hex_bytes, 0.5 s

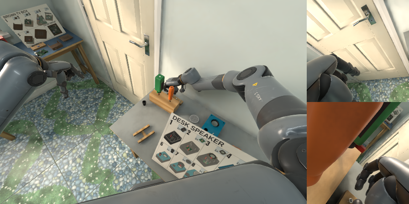R 111 687 577, 0 100 1, -83 0 56, 7, tips 17 30 107, 25 62 109, 6 44 75, -13 40 67. L -332 399 377, 0 100 -1, -15 -1 -99, 68, tips 17 12 122, 29 -101 125, 6 -44 75, -13 -40 66. Base. Head -11 54. Camera 733, 0 81 58, 100 0 0

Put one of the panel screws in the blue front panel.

7E680093F800800800EEE800800800800800800800800800800800800800800800800800800499800800800800800800800800800800800800800800800800800
